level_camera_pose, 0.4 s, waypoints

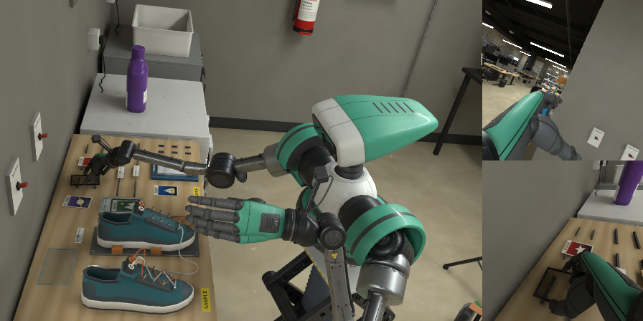R -407 1040 1440, -57 79 -24, -25 12 96, 39, tips 15 10 124, 15 84 125, 6 44 75, -10 40 66, -22 39 60. L 29 552 730, -78 28 56, 62 39 68, 96, tips 15 12 123, 21 -106 124, 4 -106 125, -13 -107 122, -28 -104 102. Base. Camera 1062, 8 53 85, 99 -15 0
R398760610443579476475512596039t500500500i500500500m500500500r500500500l500500500 L507638433422528556562539568096t500500500i500500500m500500500r500500500l500500500 B500500500

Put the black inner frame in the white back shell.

R398761610443579476475512596039t499500500i499500500
